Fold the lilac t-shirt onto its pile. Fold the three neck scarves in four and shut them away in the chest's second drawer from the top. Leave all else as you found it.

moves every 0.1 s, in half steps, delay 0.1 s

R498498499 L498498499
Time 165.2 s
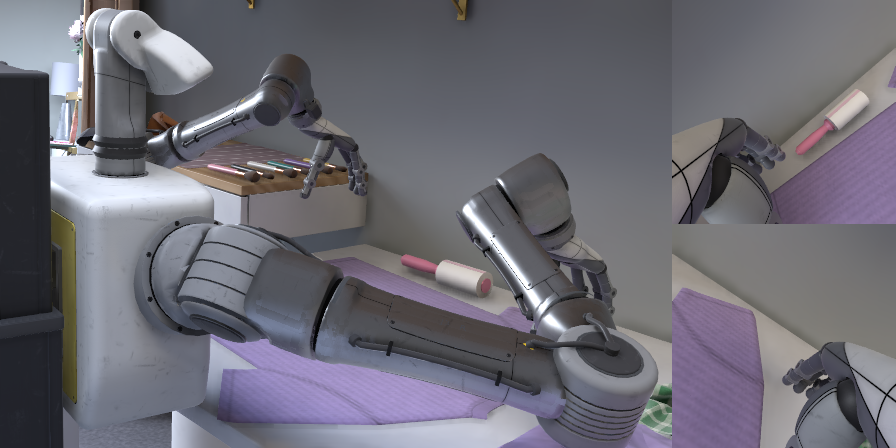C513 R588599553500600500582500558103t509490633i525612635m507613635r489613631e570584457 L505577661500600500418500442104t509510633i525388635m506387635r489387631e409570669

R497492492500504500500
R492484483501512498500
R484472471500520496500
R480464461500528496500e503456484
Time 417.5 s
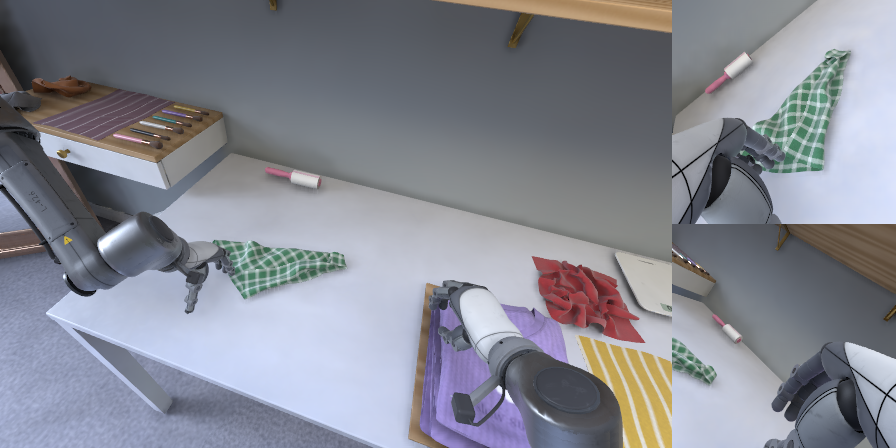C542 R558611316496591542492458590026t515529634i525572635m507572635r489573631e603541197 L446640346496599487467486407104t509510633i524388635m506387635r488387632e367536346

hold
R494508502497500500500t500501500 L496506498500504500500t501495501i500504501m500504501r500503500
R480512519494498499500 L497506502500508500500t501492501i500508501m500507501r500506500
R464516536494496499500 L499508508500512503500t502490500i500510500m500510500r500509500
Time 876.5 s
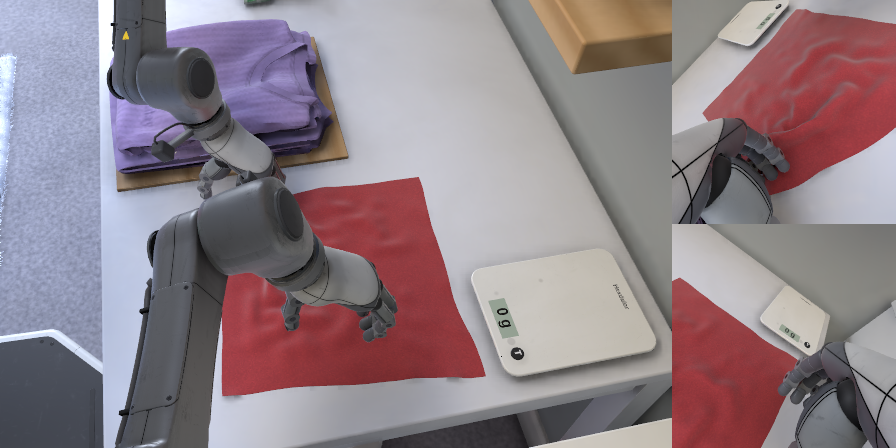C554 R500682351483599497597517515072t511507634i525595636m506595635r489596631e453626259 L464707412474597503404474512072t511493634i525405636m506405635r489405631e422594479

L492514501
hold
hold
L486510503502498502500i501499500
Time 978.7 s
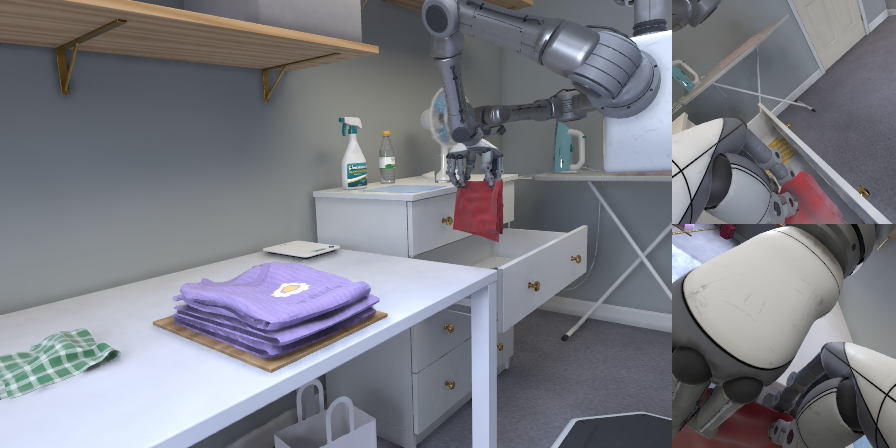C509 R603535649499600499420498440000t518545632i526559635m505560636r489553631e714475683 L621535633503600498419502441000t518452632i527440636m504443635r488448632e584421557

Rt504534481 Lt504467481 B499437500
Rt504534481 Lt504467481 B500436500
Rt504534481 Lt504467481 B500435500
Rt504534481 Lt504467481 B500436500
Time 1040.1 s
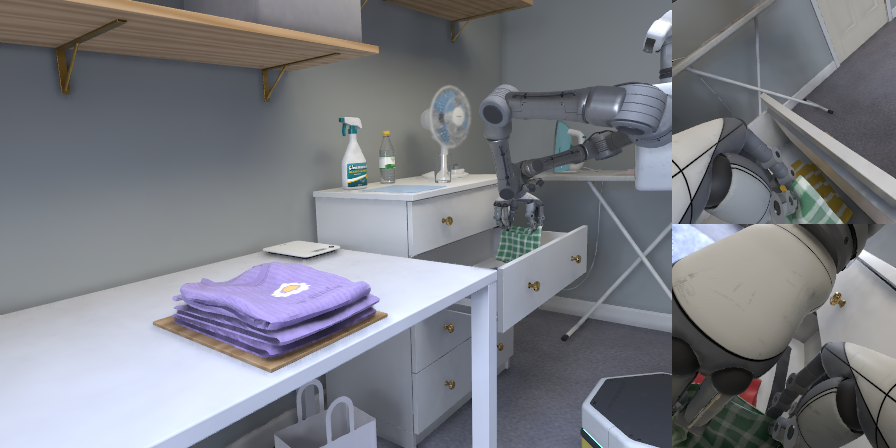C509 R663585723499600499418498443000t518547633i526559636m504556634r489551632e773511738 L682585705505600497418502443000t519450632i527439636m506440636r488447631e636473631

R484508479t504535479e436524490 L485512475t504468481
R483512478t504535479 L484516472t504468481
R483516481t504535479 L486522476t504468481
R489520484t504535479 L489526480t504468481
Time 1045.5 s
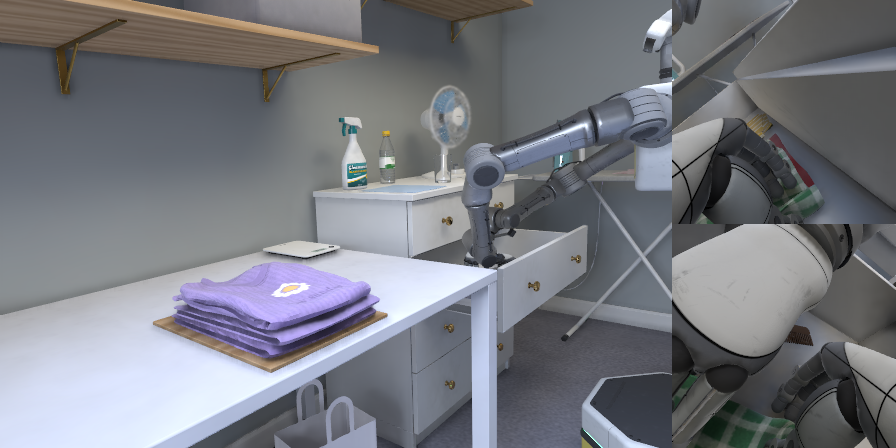C509 R626627683513598514419519445024t515530634i525571636m507571635r489571632e723540709 L645627664520597512420523445025t515470634i525429635m506429636r488429632e608516586

R503500488 L499504490
R504498489 L501506491
R505498491
R507498492500496500500
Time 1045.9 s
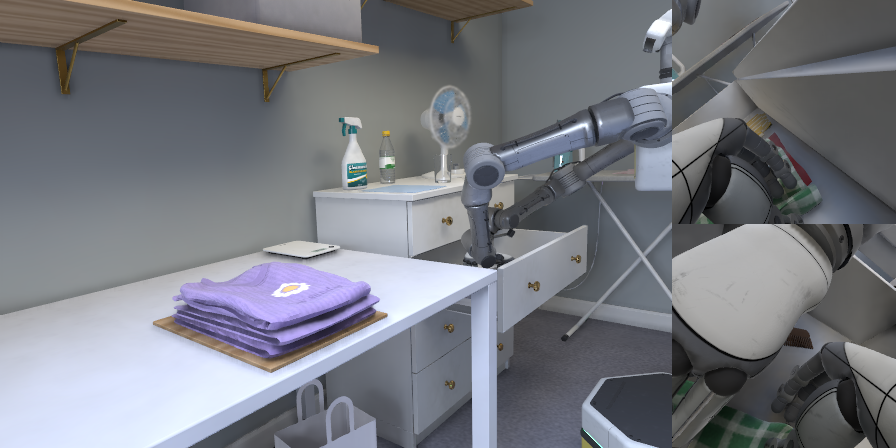C509 R625627682513598514419519445024t515530634i525571636m507571635r489571632e722540708 L644627663520597512420523445024t515469634i525429635m506429636r488429632e608516585

L503502495
hold
hold
hold
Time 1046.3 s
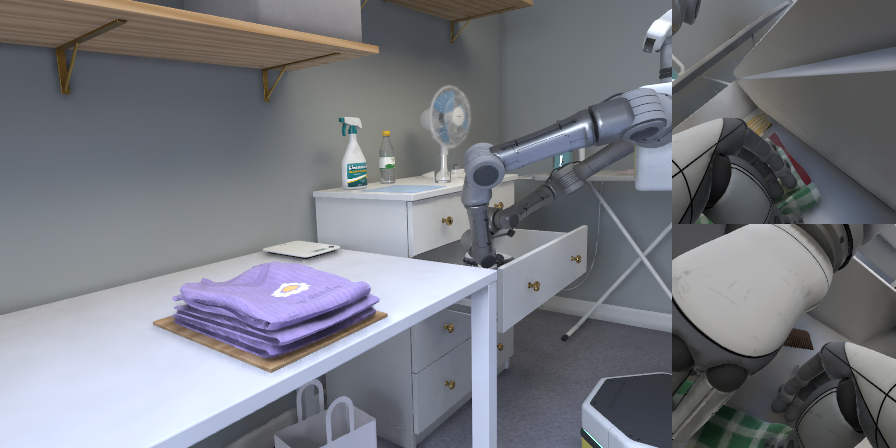C509 R625627682513598514419518444024t515530634i525571636m507571635r489571632e722540708 L644627663520597512420523445024t515469634i525429635m506429636r488429632e608516585

R507500492 L505506496
R507502495 L506508497
hold
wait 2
R503494488 L501500491
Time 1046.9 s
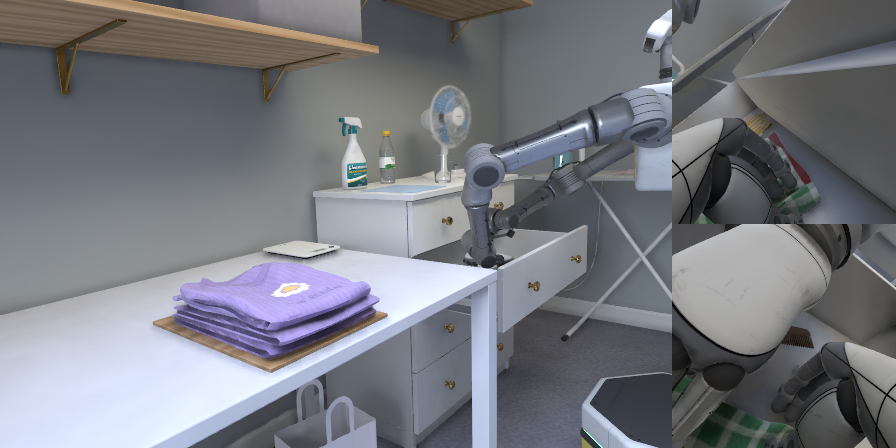C509 R625628682513598514419518444024t515531634i525571636m507571635r489571632e722540708 L644627663520597512420523445024t515469634i525429635m506429636r488429632e608517585

R500490484 L495496488
R496484479e453492466 L493492484
R495482476 L492488482
R498478480 L494484483497500501500
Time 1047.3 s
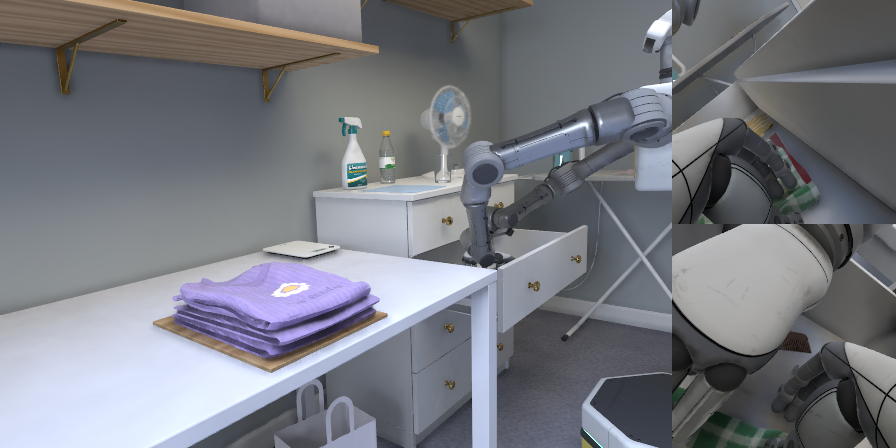C509 R623626680513598514419518444024t515531634i525571636m507571635r489571632e720539708 L642625662519597512420523445024t515469634i525429635m506429636r488429632e607515584

R500474484499500502500 L498482487496500502500
R503474488496500502500 L501480491495500504500
R505474491495498504500 L501478491495500504500
R504474493495498504500 L501478491494498503500
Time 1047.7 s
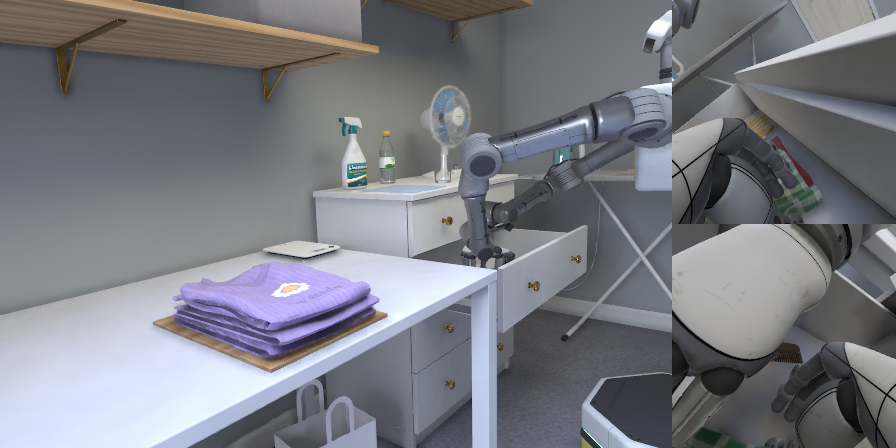C509 R622620679511599512419516444024t515531634i525571636m507571635r489571632e720537709 L641620660517598510419520445024t515469634i525429635m506429636r488429632e605509583

R504474493496500502500 L501478491494498503500
R505474491496500502500 L501478494495500504500
R507474492498498503500 L504478493
R507476495498498503500 L505476496496500502500
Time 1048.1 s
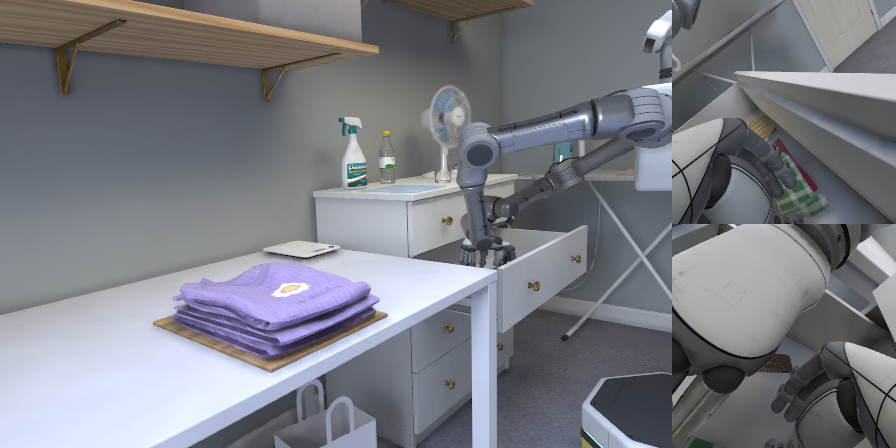C509 R621614678508599508418511444024t515531634i525571636m507571635r489571632e722536711 L640614659514599507419516444024t515469634i525429635m506429636r488429632e604502583

R506476497497500501500 L505478496495500504500
R507476500497500501500 L504478498495500504500
R507474500498500503500 L505478496496500502500
R507474500498500503500 L505478496496500502500
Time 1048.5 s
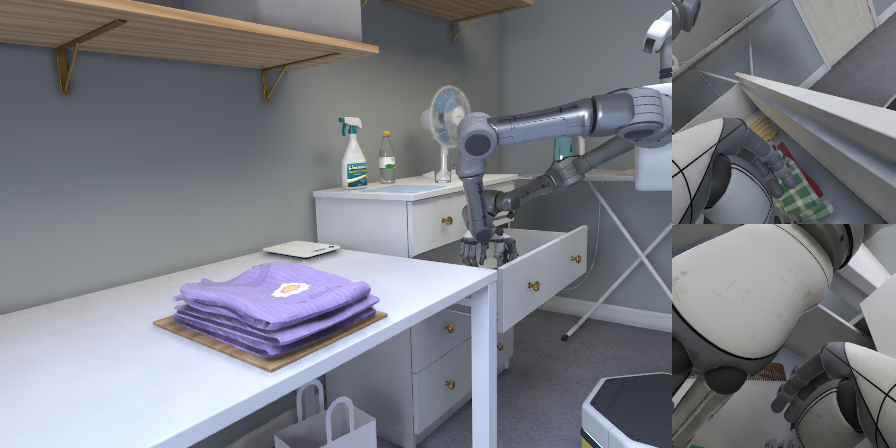C509 R621609678506600506418508443024t515531634i525571636m507571635r489571632e724534714 L640608659512599505418513444024t515469634i525429635m506429636r488429632e604495584

R506478497497500501500 L505478496496500502500
R506482497e470486485 L503482495496500502500
R505488499500500500500 L503488495
R504494498 L502498497497500501500
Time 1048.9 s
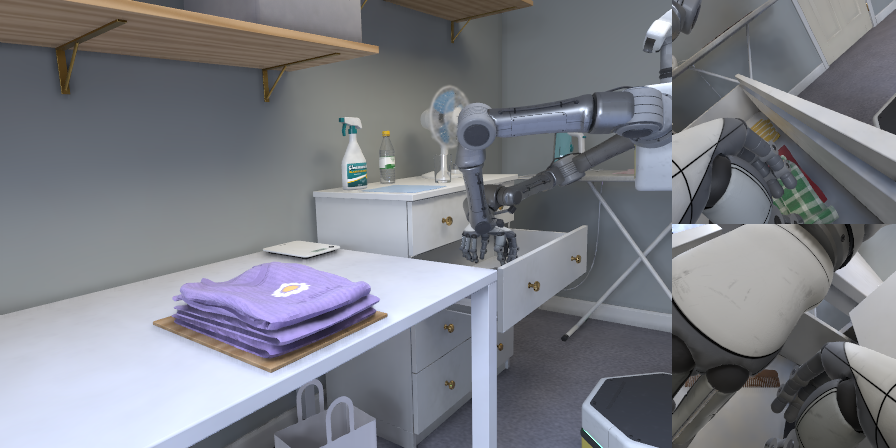C509 R621603677504600504418506443024t515531634i525571636m507571635r489571632e725532716 L641603659510599503418510443024t515469634i525429635m506429636r488429632e604489585

hold
L504504498
R505502499
R505500499t500498500i500502500m500502500r500502500 L505502496t500502500i500498500m500499500r500498500
R510488499500498500500t499495500i500505500m500505500r500506500 L507494495t499505500i500495500m500495500r500495500
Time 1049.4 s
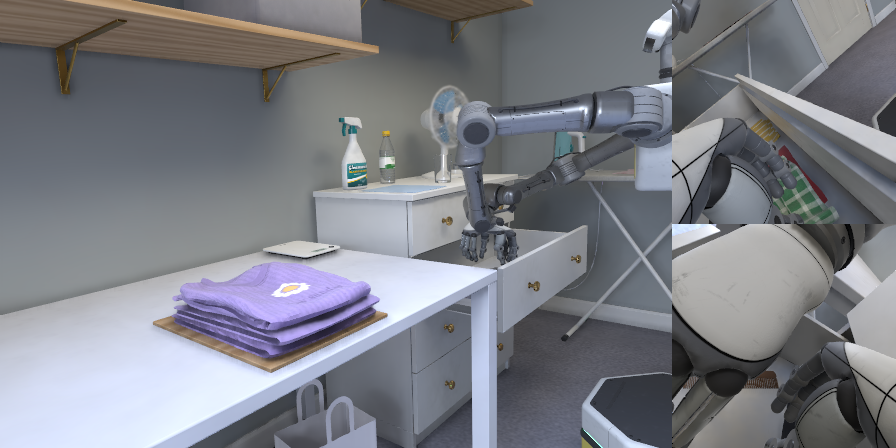C509 R621603677504600504418505443024t515531634i525571636m507571635r489571632e725531717 L641603659510599502418510443024t515469634i525429635m506429636r488429632e604488586

R515474497499498502500t499492500i500508500m500508500r500509500 L509482496499498502500t499508500i500491500m500492500r500492500
R519460499496500502500t499493500i500507500m500507500 L514468499495498504500t499507500m500492500r500493500
R524448502495500504500 L519458499495500504500t499505500
R525442501495498504500 L521454500495500504500
